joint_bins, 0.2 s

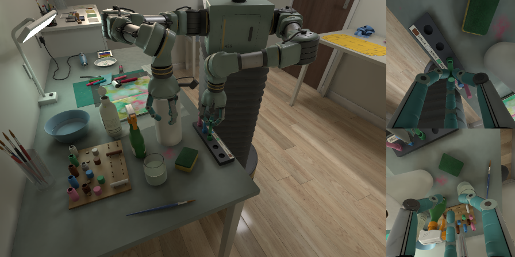R joints 105 49 -99 91 -117 113 -146, 527 -316 226, -1 0 -100, 87 -50 -1, 36, tips 0 -26 147, 23 13 146, -22 13 146. L joints 92 -8 -99 85 -116 93 -8, 423 -152 115, 0 -5 -100, 30 -95 4, 8, tips 0 12 147, 9 -6 146, -12 -7 147. Torso joints 325. Base. Camera 1094 -262 648, -76 4 -64, 6 100 0

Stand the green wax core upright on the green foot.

129 128 128 128 128 129 128 65 128 128 128 128 128 128 128 128 128 126 130 124 149 103 124 153 0 128 128 128 128 128 128 128 128 128 127 128 128 128
